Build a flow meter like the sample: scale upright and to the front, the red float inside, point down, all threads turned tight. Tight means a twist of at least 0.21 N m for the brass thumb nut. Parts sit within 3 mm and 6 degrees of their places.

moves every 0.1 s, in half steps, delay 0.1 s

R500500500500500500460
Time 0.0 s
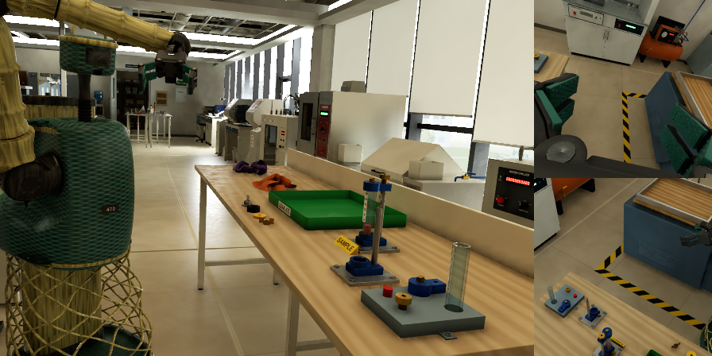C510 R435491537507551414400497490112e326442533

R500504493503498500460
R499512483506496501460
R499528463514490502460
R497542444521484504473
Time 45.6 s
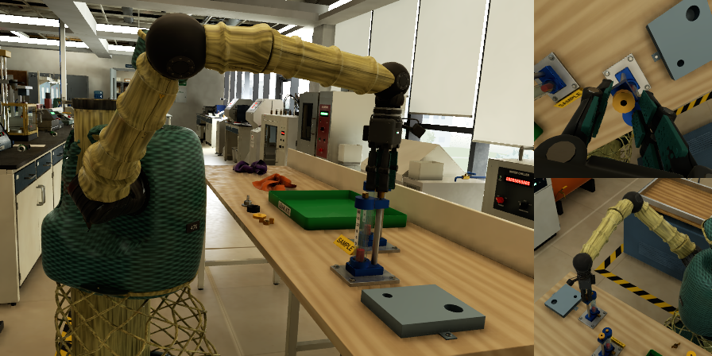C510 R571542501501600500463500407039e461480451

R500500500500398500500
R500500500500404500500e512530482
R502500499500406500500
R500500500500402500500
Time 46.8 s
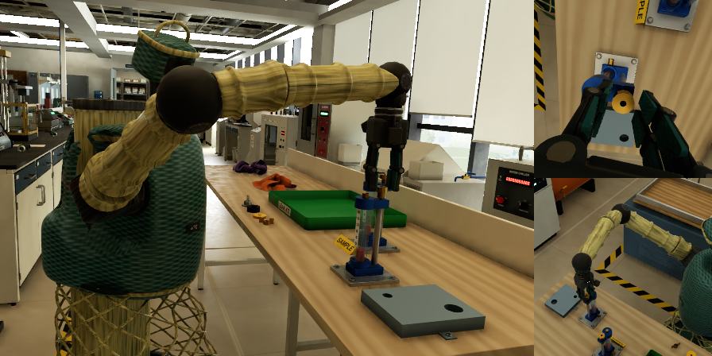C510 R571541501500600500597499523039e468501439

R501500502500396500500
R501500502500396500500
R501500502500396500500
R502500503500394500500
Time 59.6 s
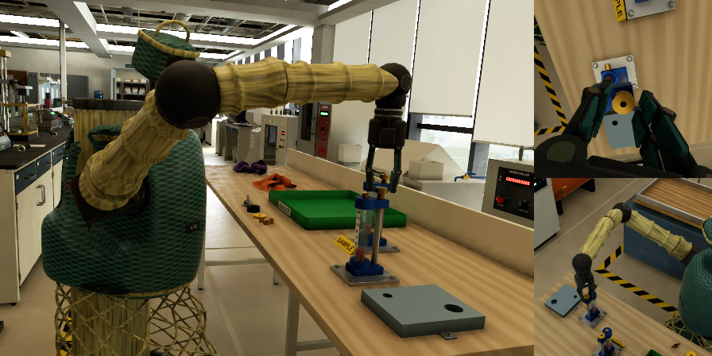C510 R571542501500600500600500490039e468499440

R501500502500394500500
R501500502498394501500
R501500502498394501500
R501500504500394500500
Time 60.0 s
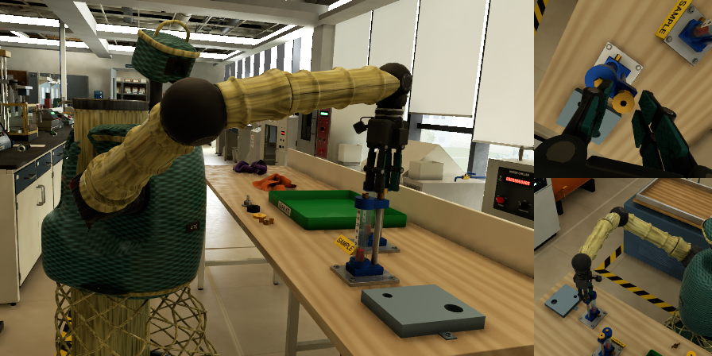C510 R571542501500600500577500564039e471506438

R499500503500394500500
R500500500500402500500
R501502502500430500500
R501500502500462500461
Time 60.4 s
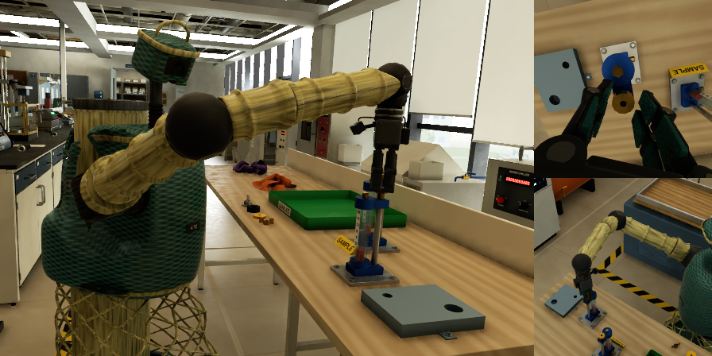C510 R571542501500600500511500599039e473512436

R498500501500494500500
R498500501500526500500
R500500500500564500500e495488503
R500500500500592500500
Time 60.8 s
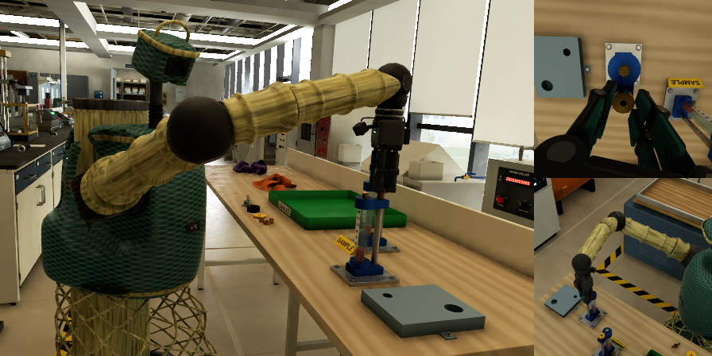C510 R571542501500600500503500600028e473512436

R500500500500606500500
R500500500500608500500
R500500500500606500500
R500500500500606500500
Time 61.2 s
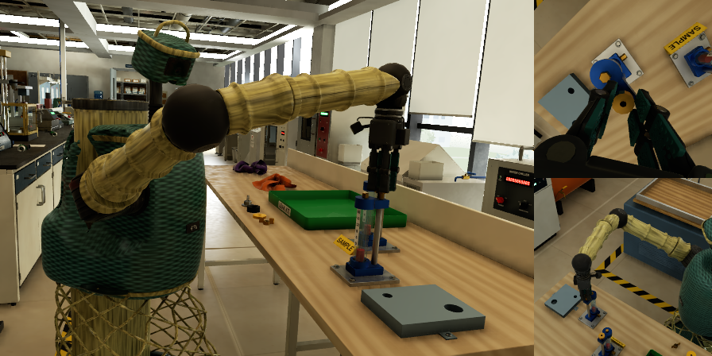C510 R571542501500600500569500573027e471507437

R500500500500606500500
R500500500500606500500
R498500501498608501500
R498500501498608501500
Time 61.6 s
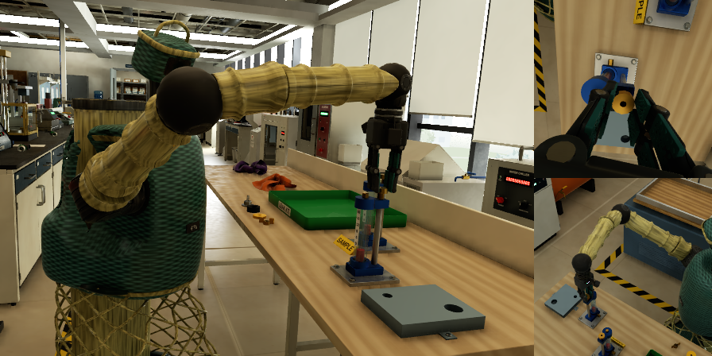C510 R571542501500600500600500502027e468499440

R498500501500606500500e490470514
R498500501500606500500
R498500501500606500500
R498500501500606500500
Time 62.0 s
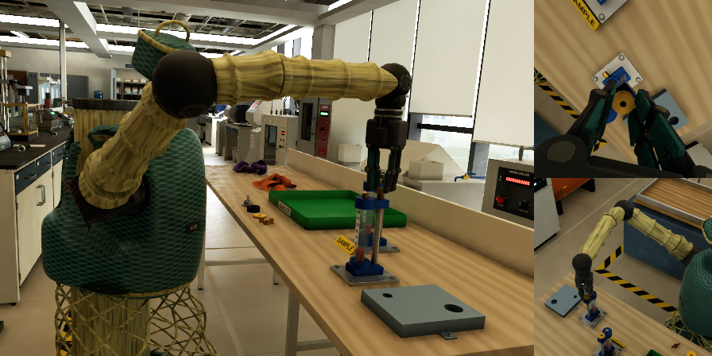C510 R571542501500600500571500430027e465492443

R499500503500606500500
R499500503500606500500
R499500503501606502500
R499500503501606502500
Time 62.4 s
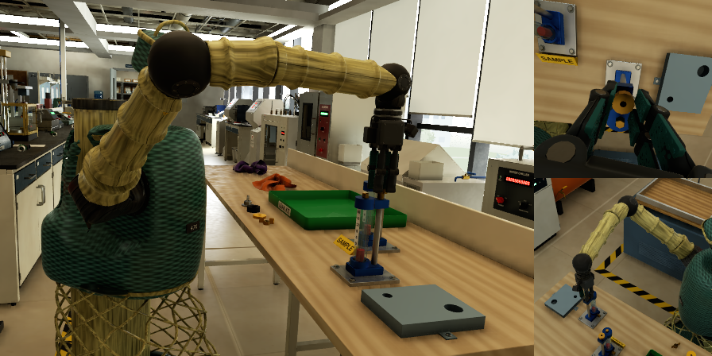C510 R571542501501600500500500400027e462484449

R499500503500606500500
R499500503500606500500
R499500503500606500500
R499500503498606501500
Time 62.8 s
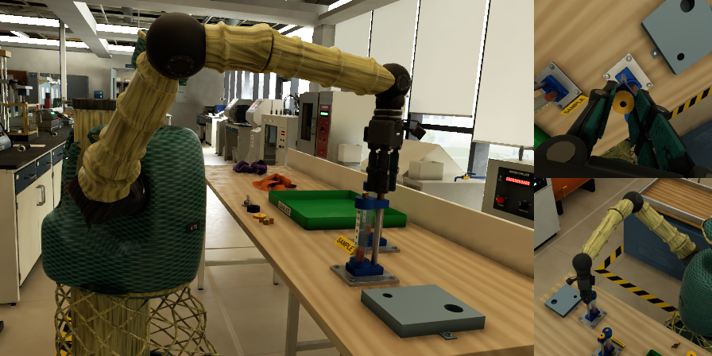C510 R571542501501600500429501430027e459475456

R501500504498606501500
R501502504501606502500
R501500504501606502500
R499502503500606500500
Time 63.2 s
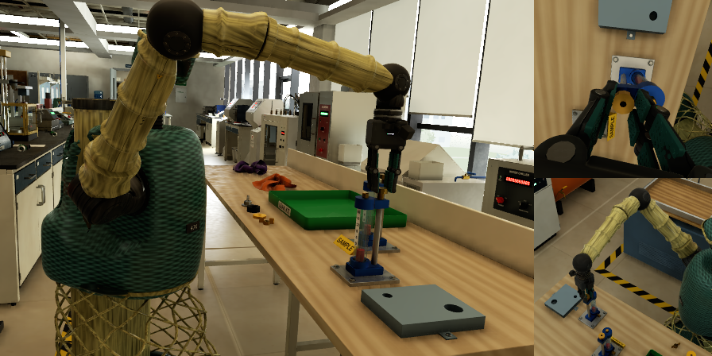C510 R571542501501600500400501501027e457466466

R499502503498606501500
R499500503498596501500e498464572
R501500504498558501500
R501500504500520500500
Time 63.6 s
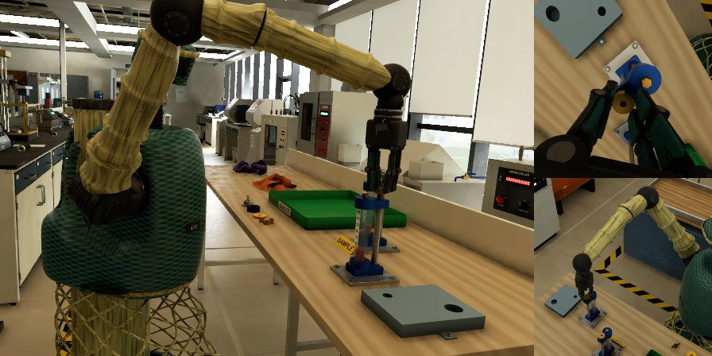C510 R571542501500600500433501574027e455457482

hold
hold
R499500503500498500512
hold
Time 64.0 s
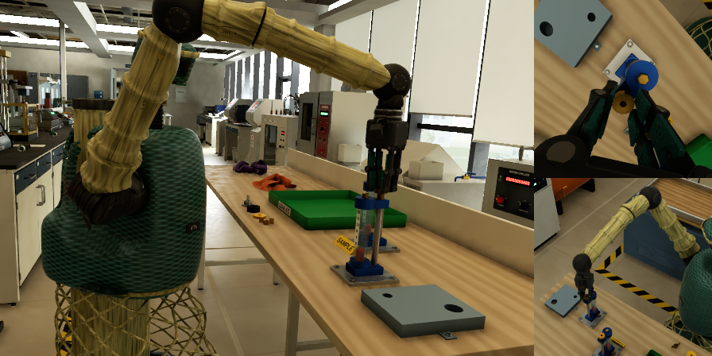C510 R571542501500600500436501576027e455456482

hold
hold
R500500500500490500500
R501500502500450500500
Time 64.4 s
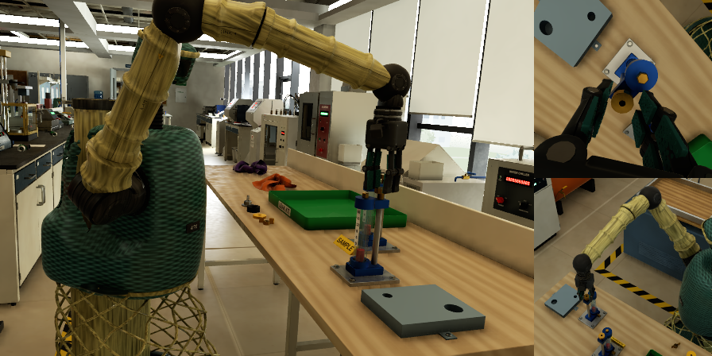C510 R571543501500600500435501576039e455456482

R501500502500410500500e510548416
R499502498500392500500
R499502496500388500500
R498498504500388500500
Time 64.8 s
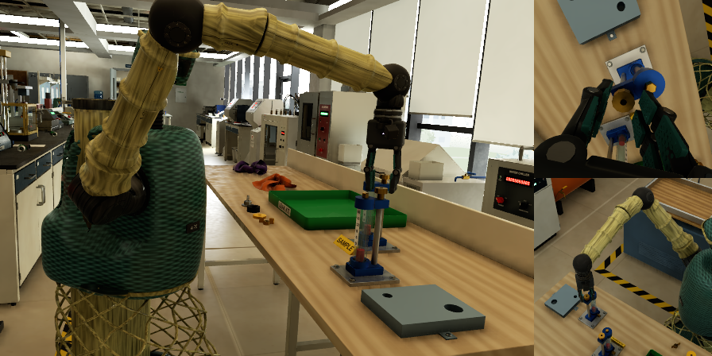C510 R571543501501600500405501530039e457464469

R498498504500390500500
R499502498500390500500
R499502498500388500500
R500500500498388501500
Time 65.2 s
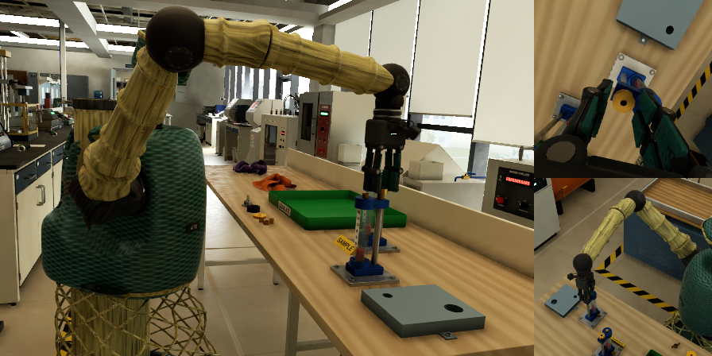C510 R571542501501600500413501450039e459474457

R500500500498390501500
R500500500500398500500
R500500500501404502500e510530479
R500500500500402500500
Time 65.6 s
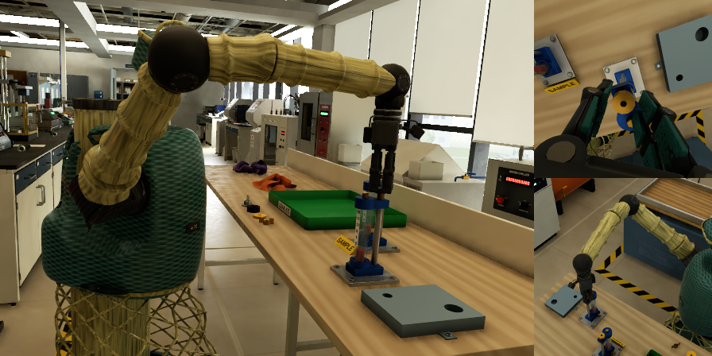C510 R571542501501600500477500403039e462483449

R501500502500394500500
R499500498500390500500
R502500499500388500500
R501500502500390500500
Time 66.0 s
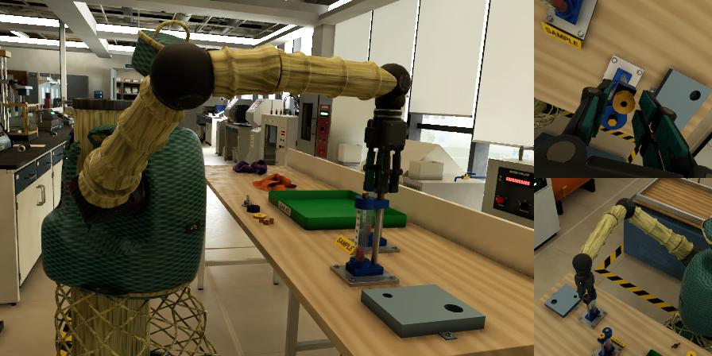C510 R571542501500600500551500414039e464491444

R500500500500392500500
R502500499500394500500
R500500500498394501500
R501500502498394501500
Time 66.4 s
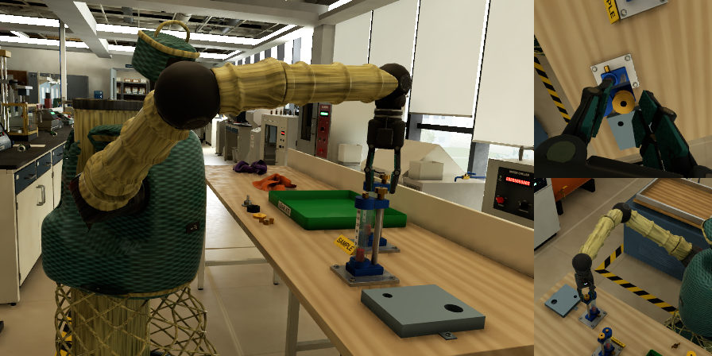C510 R571542501500600500598500478039e467499440

R501500502500394500500
R503502501500394500500
R501500502500394500500
R501500504500410500500
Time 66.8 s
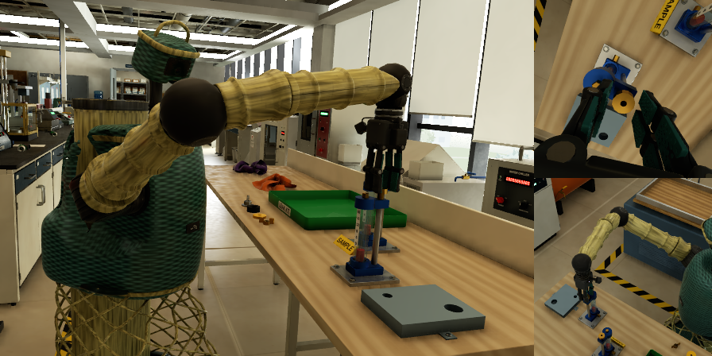C510 R571542500500600500584500554039e470506438

R499500503500450500500
R500500500
hold
R500498500500500500461
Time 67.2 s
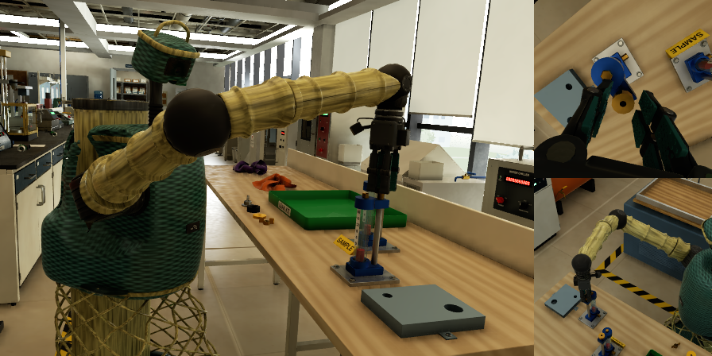C510 R571542501500600500555500584039e472509437

R500500500
hold
hold
R501500502498518501500
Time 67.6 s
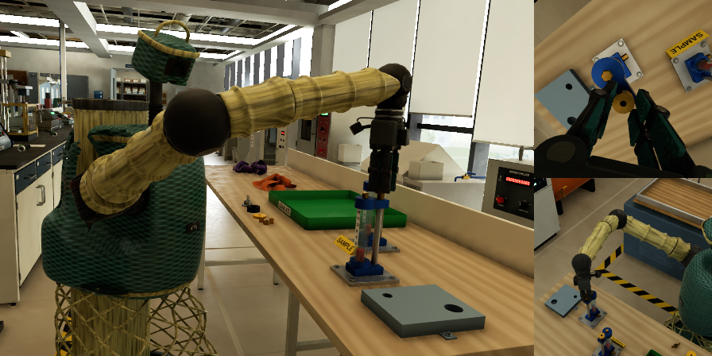C510 R571542501500600500555500584027e472509437

R500500500498558501500
R500500500500590500500
R498500501500604500500e489476505
R498500501500606500500
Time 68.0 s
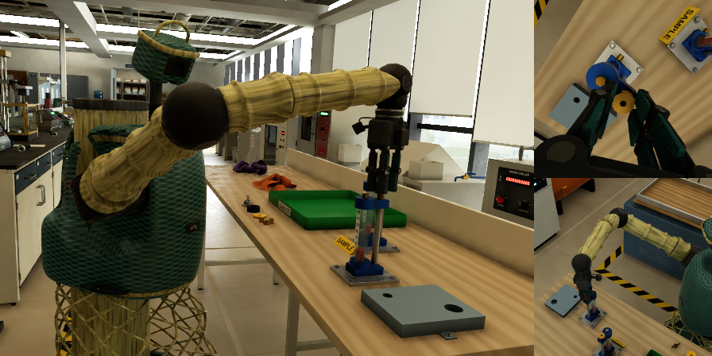C510 R571542501500600500587500549027e470505438

R498502501500606500500
R498502501500606500500
R498502501500606500500
R498502501500606500500
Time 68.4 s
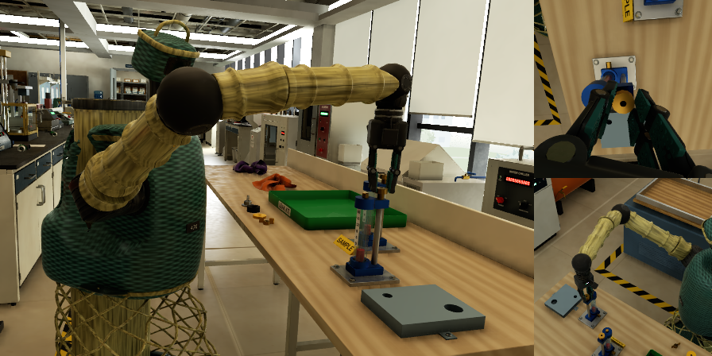C510 R571542501500600500598500482027e468499440

R499502503498608501500
R499502503498610501500
R499502503500612500500
R499502503500612500500
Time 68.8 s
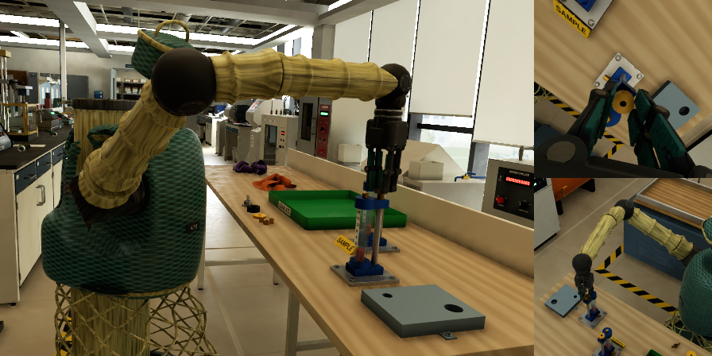C510 R571542501500600500547500412027e464489445

R499502503500612500500
R499502503500612500500
R499502503500612500500
R499502503500610500500
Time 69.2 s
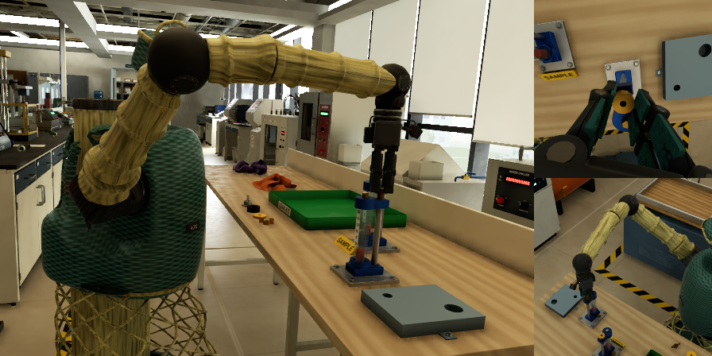C510 R571542501501600500466501406027e461480451

R501502504501610502500
R501502504501608502500
R499502503498590501500
R499502503498570501500
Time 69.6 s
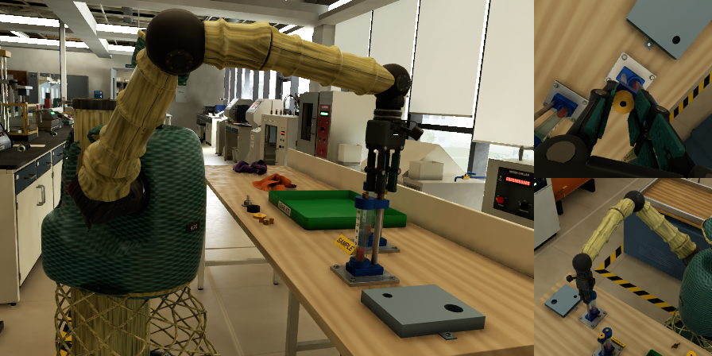C510 R571543501501600501413501451027e459473458

R501500504500560500500
R499500503500558500500
R499500503500558500500
R501500504500556500500
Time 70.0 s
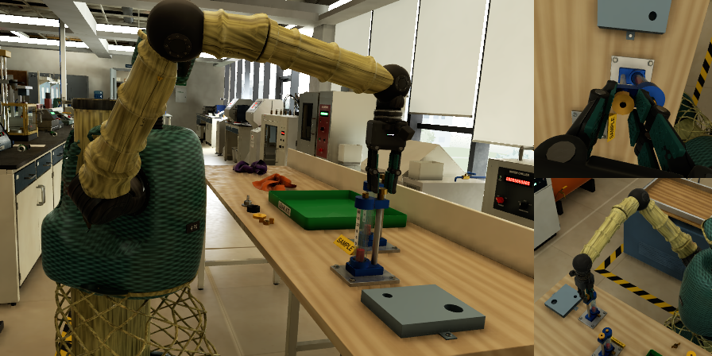C510 R571543501501600500400501497028e457467465

R501500504501558502500
R501500504501560502500e500490517
R501500504500560500500e499498503
R499500503500560500500
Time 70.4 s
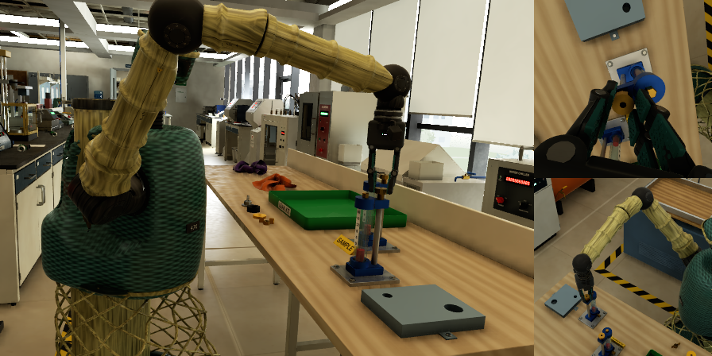C510 R571543501500600500407500537027e457463470

R501500504502558499500
R501498504500554500500
R501498504500536500500
hold
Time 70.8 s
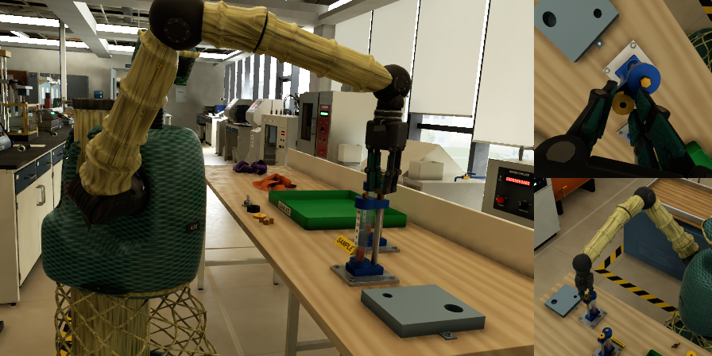C510 R571543501500600500430500572028e456461474

hold
R502498503502502499512
hold
hold
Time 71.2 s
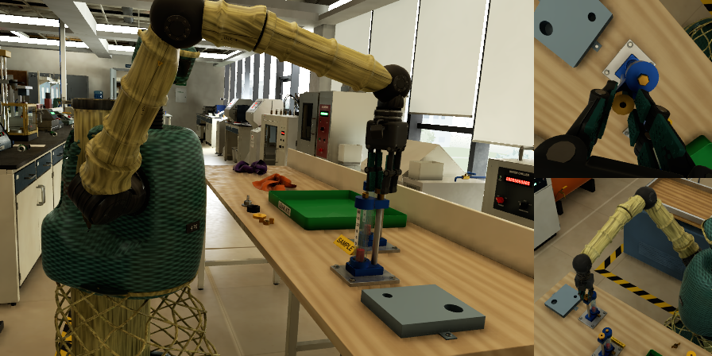C510 R571543501500600500435500576028e456460475

hold
R498500501500496500500
R498500501500458500500
R498500501498414501500
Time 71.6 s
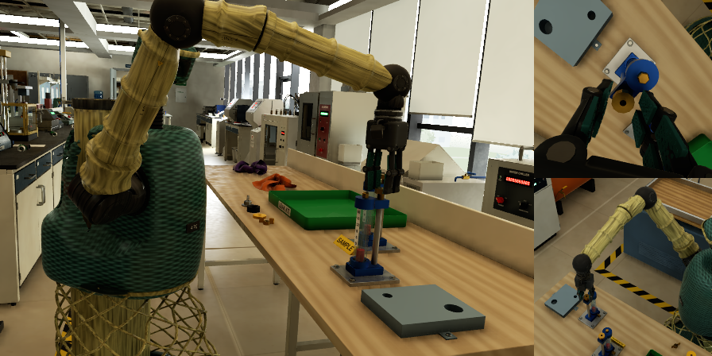C510 R571543501501600500434500575039e456460475

R499500498500392500500
R499500498500394500500
R500500500500430500500
hold
